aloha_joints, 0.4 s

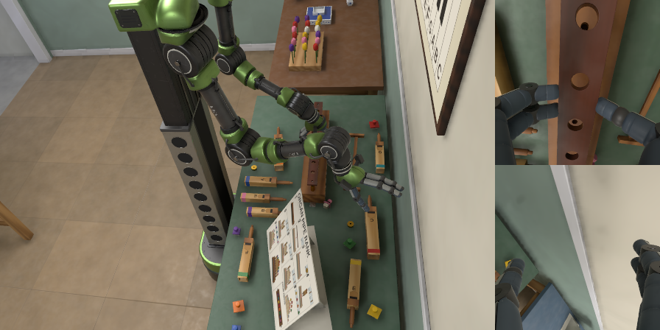R joints 20 11 109 -2 -103 -3, 620 -422 418, 79 -29 -55, 53 -13 84, 126, tips 0 -75 146, 12 74 147, -12 74 147. L joints -28 -12 90 -26 -46 -140, 396 92 108, -3 2 -100, 100 0 -3, 34, tips 0 26 129, 12 -25 130, -12 -25 130. Torso joints 838. Base. Camera 492 -1175 1481, -21 62 -76, 98 15 -14
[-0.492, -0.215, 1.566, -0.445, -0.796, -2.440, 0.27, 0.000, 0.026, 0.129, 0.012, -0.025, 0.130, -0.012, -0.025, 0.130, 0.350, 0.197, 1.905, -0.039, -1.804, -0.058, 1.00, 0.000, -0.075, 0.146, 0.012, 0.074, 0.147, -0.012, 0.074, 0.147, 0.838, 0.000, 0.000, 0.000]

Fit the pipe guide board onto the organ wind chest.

[-0.494, -0.204, 1.518, -0.464, -0.764, -2.414, 0.15, 0.000, 0.013, 0.123, 0.012, -0.014, 0.125, -0.012, -0.014, 0.125, 0.350, 0.197, 1.905, -0.039, -1.804, -0.058, 1.00, 0.000, -0.075, 0.146, 0.012, 0.074, 0.147, -0.012, 0.074, 0.147, 0.838, 0.000, 0.000, 0.000]
